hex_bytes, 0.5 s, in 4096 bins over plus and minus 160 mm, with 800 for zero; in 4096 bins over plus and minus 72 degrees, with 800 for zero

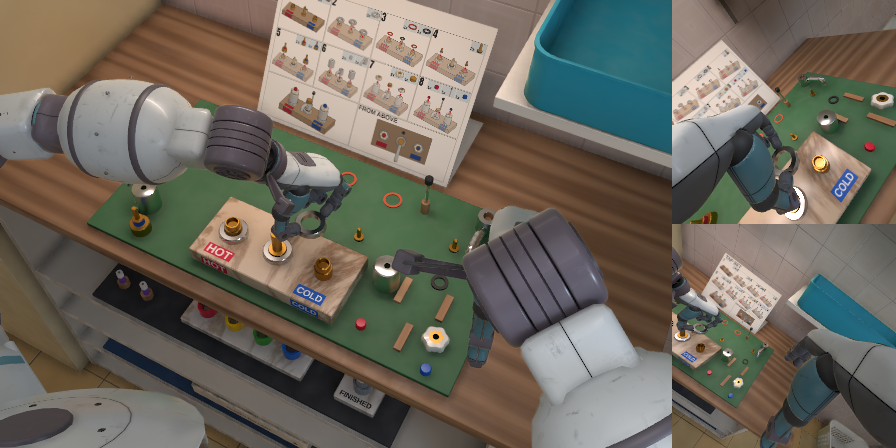R 169 678 403, 0 100 0, 39 0 92, 119, tips 21 -14 152, 30 130 154, 6 130 155. L -55 927 692, -9 99 -7, -76 -11 -64, 26, tips 24 -26 134, 25 -90 135, 9 -55 79. Base. Camera 1043, -1 80 60, 100 1 0

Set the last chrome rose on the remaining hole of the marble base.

8008008008008008000008008008008008008008008008009CB8519D18057FA86FE90800800800800800800800800800800800800
